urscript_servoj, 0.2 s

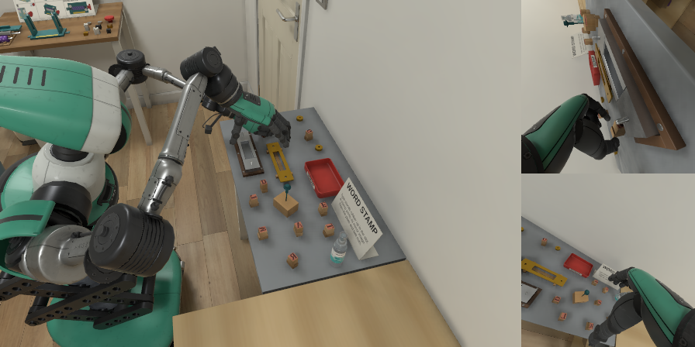R joints 143 24 -81 89 -96 97 -116, 568 -21 276, 0 0 -100, 100 0 0, 96, tips 15 -12 123, 21 106 124, 4 106 125, -13 107 122, -28 104 102. L joints -42 96 56 122 45 -32 -13, 625 316 31, 69 40 -61, -51 86 -1, 21, tips 15 -21 124, 15 -72 126, 7 -44 74, -10 -40 66, -21 -39 60. Torso joints 82. Camera 520 -605 765, 6 69 -72, 99 -10 -1
servoj([2.4876, 0.4264, -1.4053, 1.5521, -1.6678, 1.6911, -2.0294]) # right
rq_move(0) # right
set_thumb([0.015, -0.012, 0.123]) # right
set_index([0.021, 0.106, 0.124]) # right
set_middle([0.004, 0.106, 0.125]) # right
set_ring([-0.013, 0.107, 0.122]) # right
set_little([-0.028, 0.104, 0.102]) # right
servoj([-0.7245, 1.6762, 0.9844, 2.1361, 0.7772, -0.5510, -0.2278]) # left
rq_move(198) # left
set_thumb([0.015, -0.021, 0.124]) # left
set_index([0.015, -0.072, 0.126]) # left
set_middle([0.007, -0.044, 0.074]) # left
set_ring([-0.010, -0.040, 0.066]) # left
set_little([-0.021, -0.039, 0.060]) # left
set_torso([0.082])

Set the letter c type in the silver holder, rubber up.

servoj([-0.7352, 1.6781, 0.9782, 2.1407, 0.7394, -0.5508, -0.1952]) # left
set_thumb([0.015, -0.022, 0.124]) # left
set_little([-0.021, -0.039, 0.059]) # left
